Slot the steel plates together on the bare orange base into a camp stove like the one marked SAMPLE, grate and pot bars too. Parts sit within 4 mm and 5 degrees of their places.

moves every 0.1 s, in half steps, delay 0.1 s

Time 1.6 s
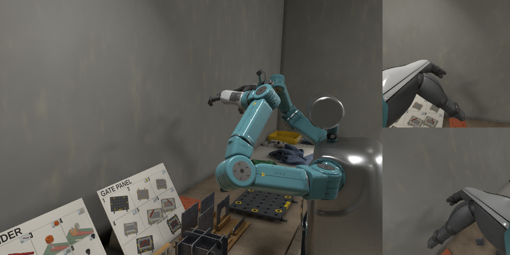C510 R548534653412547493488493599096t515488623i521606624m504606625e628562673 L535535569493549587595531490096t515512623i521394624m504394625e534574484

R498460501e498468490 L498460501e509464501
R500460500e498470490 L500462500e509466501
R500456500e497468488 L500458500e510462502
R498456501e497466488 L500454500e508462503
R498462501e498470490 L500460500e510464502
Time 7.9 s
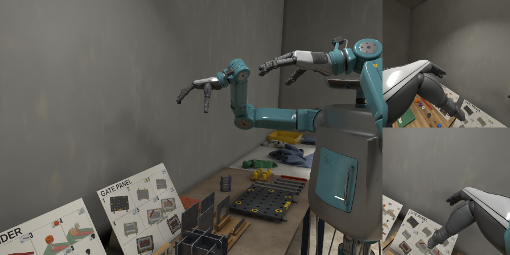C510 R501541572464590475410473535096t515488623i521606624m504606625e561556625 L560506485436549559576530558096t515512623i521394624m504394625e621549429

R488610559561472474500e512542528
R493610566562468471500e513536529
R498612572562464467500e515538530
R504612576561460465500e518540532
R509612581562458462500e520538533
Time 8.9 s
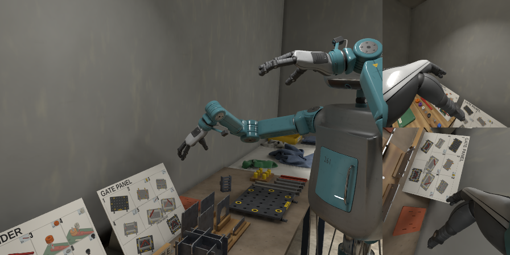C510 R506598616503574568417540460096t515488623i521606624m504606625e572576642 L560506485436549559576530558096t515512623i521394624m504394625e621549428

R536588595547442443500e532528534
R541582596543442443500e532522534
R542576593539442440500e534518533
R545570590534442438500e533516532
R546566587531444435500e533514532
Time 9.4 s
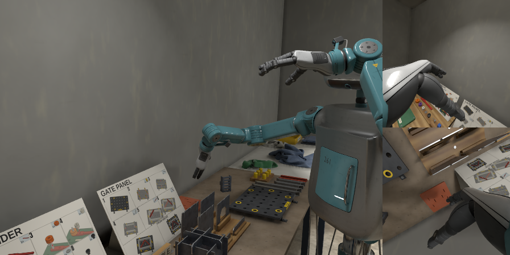C510 R516619642490542590476587457096t515488623i521606624m504606625e581582651 L560506486436549559576530558096t515512623i521394624m504394625e621549428

R548562586527446436500e533510532
R549558584523448436500e534508529
R549552579518450436500e533506527
R551548574514452435500e531504526
R550544572512454436500e531500526
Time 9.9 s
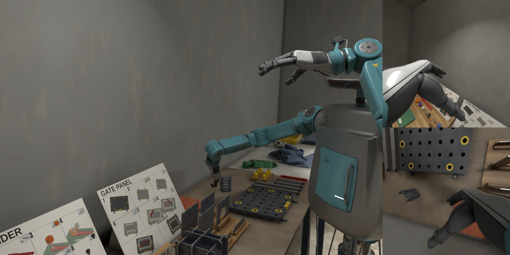C510 R528634664468535588545588482096t515488623i521606624m504606625e589584659 L560506485436549559576530558096t515512623i521394624m504394625e621549428

R551540568508458438500e527498523
R550536561507462440500e527496521
R549530558504464444500e524496520
R547526554503468446500e523494518
R547522549500472450500e522494517
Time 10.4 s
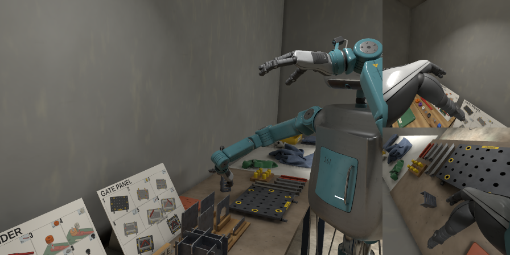C510 R541644680460550577585551511096t515488623i521606624m504606625e596583665 L560506485436549559576530558096t515512623i521394624m504394625e621549429

R543520545499476452500e519494514
R539516540499478457500e516494513
R536512534499480461500e514494512
R532510530497484468500e513494510
R528508525497488473500
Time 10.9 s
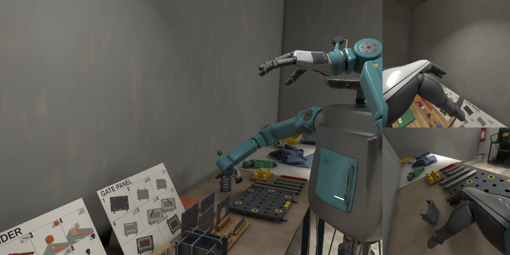C510 R552649691467565569594515530096t515488623i521606624m504606625e600581668 L560506485436549559576530558096t515512623i521394624m504394625e621549429

R522506521499490477500
R517504514499492483500
R511504511500494489500
R507502506499498494500
hold
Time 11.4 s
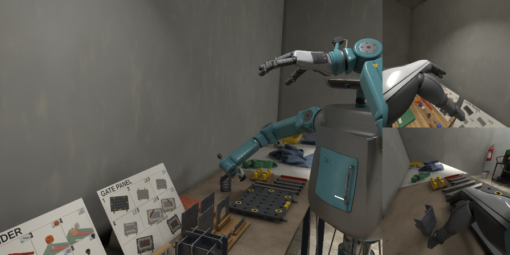C510 R557651695473570566593500537096t515488623i521606624m504606625e602580669 L560506485436549559576530558096t515512623i521394624m504394625e621549428

hold
hold
Rt500506501i500494501m500494500
R499500498t500511501i500489501m500488500
Rt500508501i500493501m500488500
Rt500505500i500495500m500495500
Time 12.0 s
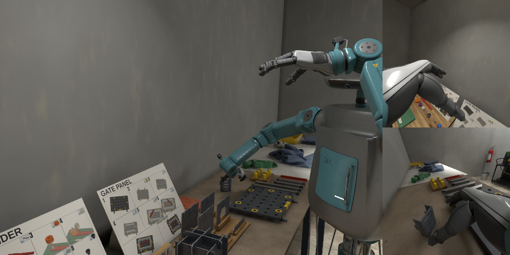C510 R557651695474571566593500537086t515496624i521597626m504598625e601580669 L560506485436549559576530558096t515512623i521394624m504394625e621549429

Rt500503500i500498500
Rt500514501i500491501m500497500
Rt500501500i500501500m500499500
Rt500509500i500495500m500496500
Rt500495499i500502499m500499500
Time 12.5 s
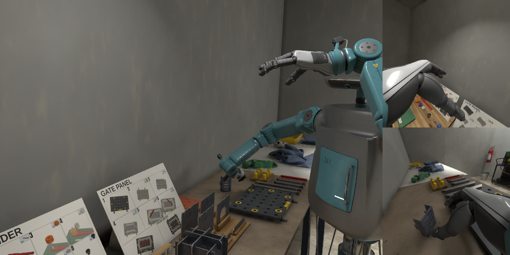C510 R557651695474571566593500537072t515505625i521592626m504593625e601580669 L560506485436549559576530558096t515512623i521394624m504394625e621549429

R496504506500498500500m500501500
R490512517m500501500
R488520527m500501500
R486526532
R486528534
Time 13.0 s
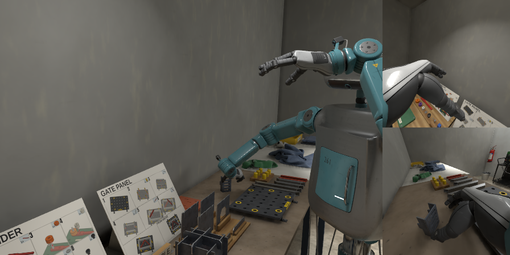C510 R554655700474571566593500537077t515501624i521593625m504593625e600583667 L560506485436549559576530558096t515512623i521394624m504394625e621549429

R486528534
R487526532
R488522527
R490516522t500502500i500499500
R494512516t500510501i500494501m500497500
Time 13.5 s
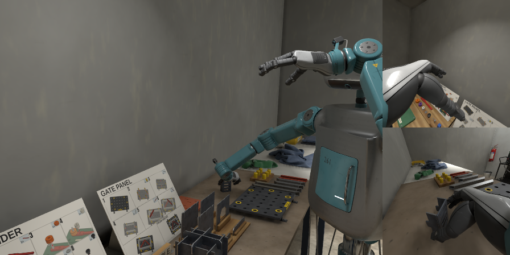C510 R551661708474571566593500537076t515501624i521592625m504593625e597588663 L560506485436549559576530558096t515512623i521394624m504394625e621549429

Rt500503500i500497500m500498500
R499502503t500505500i500497500
Rt501515500i500491500m500495500
Rt500502500i500499500m500499500
Rt500495500i500502500m500498500
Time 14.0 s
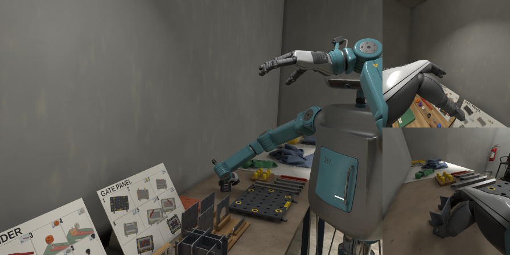C510 R551662709473571566593500538057t516514625i521584626m504588625e597589662 L560506485436549559576530558096t515512623i521394624m504394625e621549429

Rt499491500
Rt500503500i500496500m500496500
Rt500503500i500496500m500495500
Ri500496500m500495500
Rt500503500i500496500m500495500
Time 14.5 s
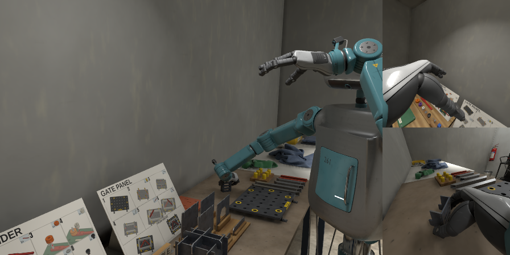C510 R551662709473571566593500538058t515510625i521584626m504584625e597589662 L560506485436549559576530558096t515512623i521394624m504394625e621549429

Ri500495500m500495500
Rt500503500m500495500
Rt500503500i500499500m500495500
Rt500508499i500495499m500498499
Rt501522496i500486497m500494498
Rt502534491i499479495m500490497
Rt503534491i499478495m500488497
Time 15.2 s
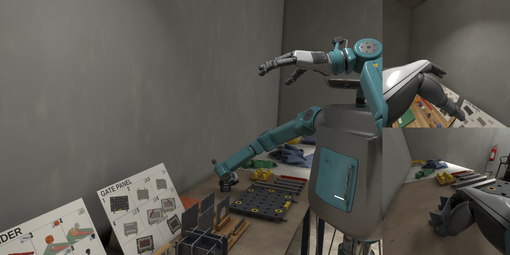C510 R551662709473571566593500538049t515515624i521579625m504579625e597589662 L560506485436549559576530558096t515512623i521394624m504394625e621549429

Rt503535490i499475495m500486497
hold
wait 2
R499486498498500501500
R497474497497502503500
R492470492494508507500
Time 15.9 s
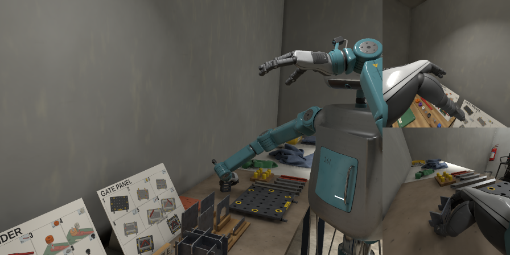C510 R550660708473571565593501538049t515515624i520578625m504578625e598587664 L560506486436549559576530558096t515512623i521394624m504394625e621549429

R487474484489514511500
R481480480485520515500
R481484480482524519500
R481488482481526521500
R481490482481526521500
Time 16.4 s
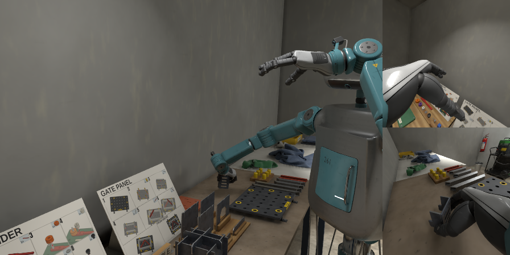C510 R547655704474575561596516521049t515515624i520578625m504578625e596584664 L560506485436549559576530558096t515512623i521394624m504394625e621549429

R481492480481526521500
R481492480481526521500
R481494480481528521500
R481494480481528521500
R481496480480526519500
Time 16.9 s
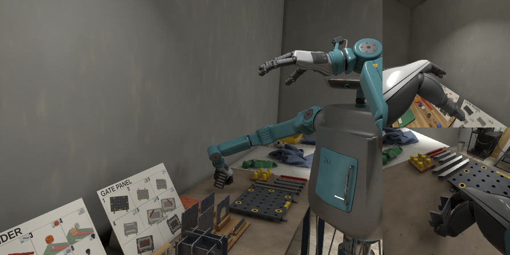C510 R541653699473580553593536492049t515515624i520578625m504578625e595582664 L560506485436549559576530558096t515512623i521394624m504394625e621549429

R481494480481526521500
R481496480481526521500
R483496481481526521500
R482496479481526521500
R481496480481526521500
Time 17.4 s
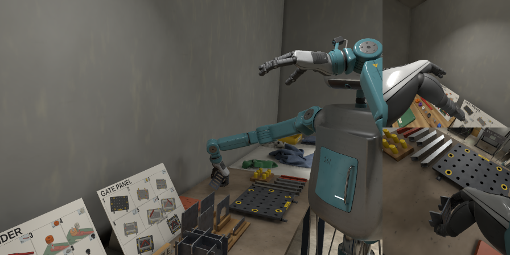C510 R536653693469583546579549464049t515515624i520578625m504579625e595582665 L560506485436549559576530558096t515512623i521394624m504394625e621549429

R481498480480526519500
R482498479480526519500
R482498479481526521500
R483498481481526521500
R483498481481526521500
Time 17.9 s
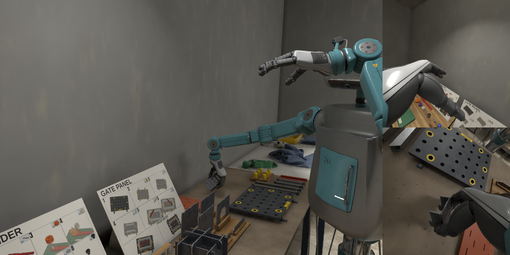C510 R531652688464585539557553438049t515515624i520578625m504579625e598582666 L560506485436549559576530558096t515512623i521394624m504394625e621549428

R482498479481526521500
R482498479481526521500
R481500480481526521500
R481500480481526521500
R482500479481526521500
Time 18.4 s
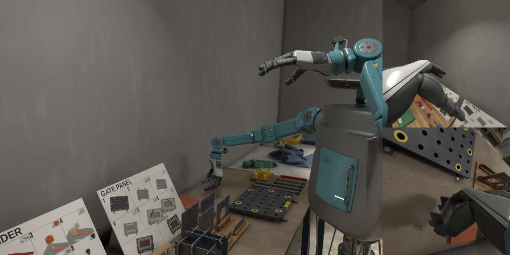C510 R526652682456583534530549418049t515515624i520578625m504579625e603582669 L560506485436549559576530558096t515512623i521394624m504394625e621549429

R482500479481526521500
R482500479481526521500
R482500479481526521500
R482502479481528521500t502535490
R482502477481526521500
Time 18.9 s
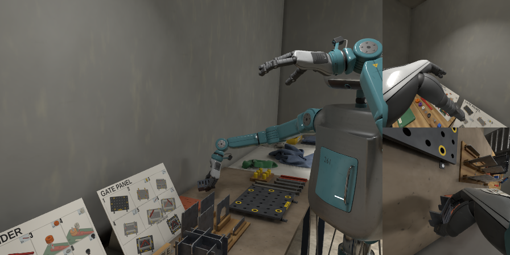C510 R521652677449580531500536407049t515515624i520578625m504578625e609585671 L560506485436549559576530558096t515512623i521394624m504394625e621549429

R482502477481526521500
R482500479481526521500
R482502479479526522500
R482502477479526522500
R481504476481526521500
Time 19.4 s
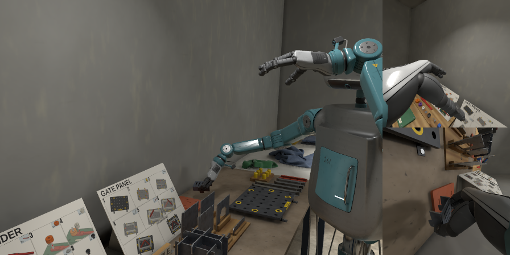C510 R516653671441575531471516406049t515515624i520578625m504578625e616592669 L560506485436549559576530558096t515512623i521394624m504394625e621549429

R469504463484524518500
R457506451486520517500
R443510437491512510500
R439516435
R447514442
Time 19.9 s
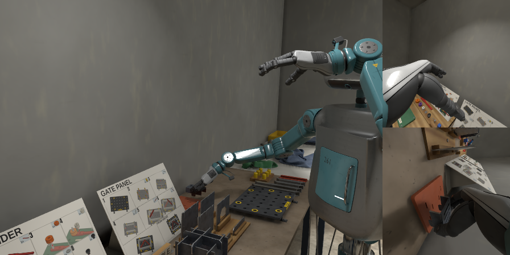C510 R505655659437571532454500411049t515515624i520578625m504578625e610600661 L560506485436549559576530558096t515512623i521394624m504394625e621549429

R461516454
R475514472
R487512484t501535490i500476494
R495506493
hold
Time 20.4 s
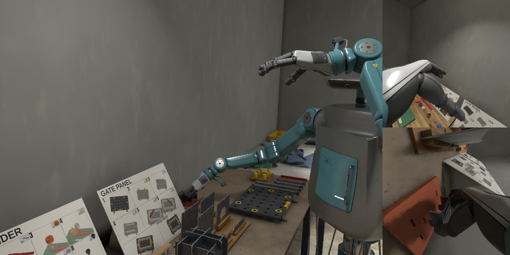C510 R497659650437571532454500411049t515515624i521578625m504579625e604603655 L560506485436549559576530558096t515512623i521394624m504394625e621549429

hold
hold
hold
R503506501498500501500
R503512501498502501500
R503516501
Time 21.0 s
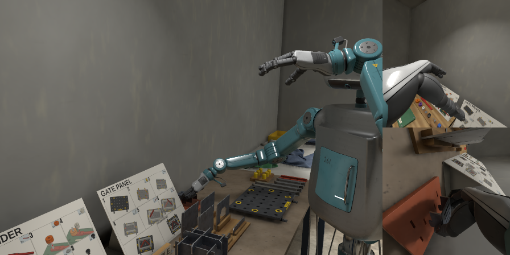C510 R497660650437571532454499411049t514515624i521578625m504579625e604604655 L560506485436549559576530558096t515512623i521394624m504394625e621549429

R500514500
R500516500
R500516500
R500512500
R500508500
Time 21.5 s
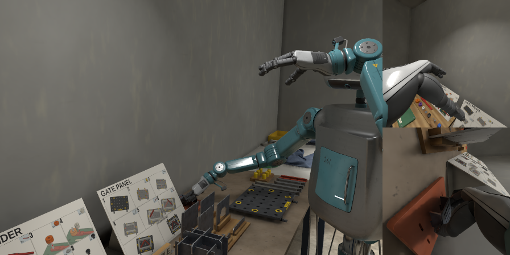C510 R497664650437571532454499411049t514515624i521578625m504579625e603606652 L560506485436549559576530558096t515512623i521394624m504394625e621549428

R500504500
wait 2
Rt501519497i500488498m500493498
Rt501500500i500499500m500499500
Rt500499500i500501500m500501500
Rt500499500i500502500m500502500
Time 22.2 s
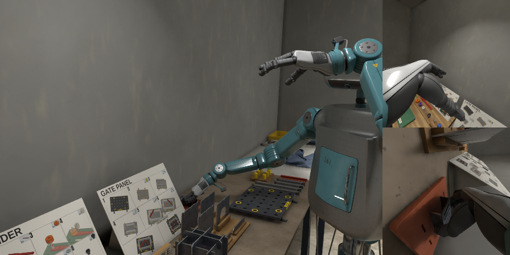C510 R497665650437571532454499411052t514512624i521579625m504580625e603606652 L560506485436549559576530558096t515512623i521394624m504394625e621549429

Rt500499500i500502500m500502500
Rt500498500i500502500m500503500
R500502500t500492500i500508500m500507500
Rt500489500i500513500m500512500
Ri500512500
Ri500509500m500505500
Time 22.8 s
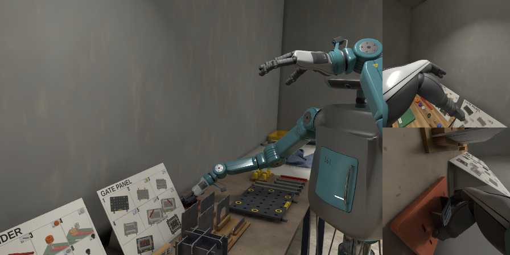C510 R497665650437571532454499411075t514502624i521593626m504592625e603606652 L560506485436549559576530558096t515512623i521394624m504394625e621549429

Rt501499500i500505499
Ri500501500
Ri500497500
Ri500496500
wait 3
R500480500
